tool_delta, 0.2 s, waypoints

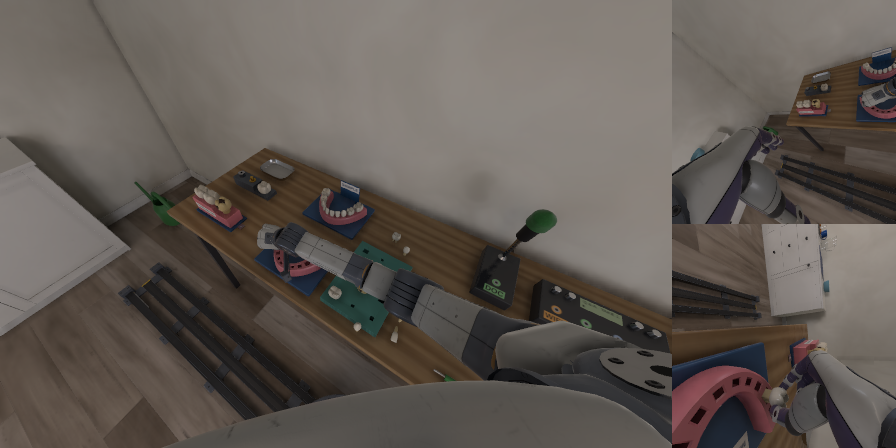R -203 665 484, 7 80 60, -100 2 9, 11, tips 15 28 124, 15 63 126, 7 45 63, -10 43 56, -22 42 51. L -510 246 151, 0 100 0, 19 0 -98, 96, tips 15 12 123, 21 -106 124, 4 -106 125, -13 -107 122, -28 -104 102. Base. Head -11 50. Camera 744, 0 76 65, 100 0 0

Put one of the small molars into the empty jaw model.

R507501510500498500489t501516495i503485495m500500500r500500500l501498501 L500500500 B500500500 E501500
